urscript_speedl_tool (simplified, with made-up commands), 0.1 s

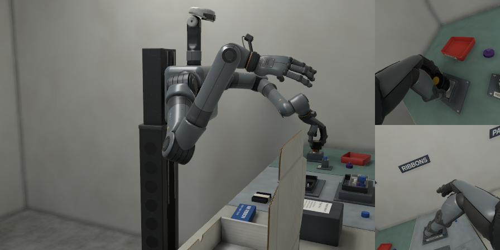R 344 46 1202, 74 51 44, 58 -14 -80, 96, tips 17 -13 122, 29 106 123, 6 107 125, -18 107 121. L 603 374 1717, -1 100 0, -89 -1 -45, 41, tips 17 -18 124, 26 -76 124, 6 -75 124, -14 -43 56. Base. Camera 1232, 0 17 99, 100 0 0

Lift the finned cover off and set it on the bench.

right: speedl(in_tool([0.000, 0.000, 0.000, 0.00, 0.00, 0.00]), a=5)
right: rq_move(0)
right: set_thumb([0.000, 0.000, 0.000])
right: set_index([0.000, 0.000, 0.000])
right: set_middle([0.000, 0.000, 0.000])
right: set_ring([0.000, 0.000, 0.000])
left: speedl(in_tool([0.001, -0.001, -0.029, 0.00, 0.00, 0.00]), a=5)
left: rq_move(187)
left: set_thumb([0.000, 0.000, 0.000])
left: set_index([0.000, 0.000, 0.000])
left: set_middle([0.000, 0.000, 0.000])
left: set_ring([0.000, 0.000, 0.000])
set_base([0.000, 0.000, 0.00])
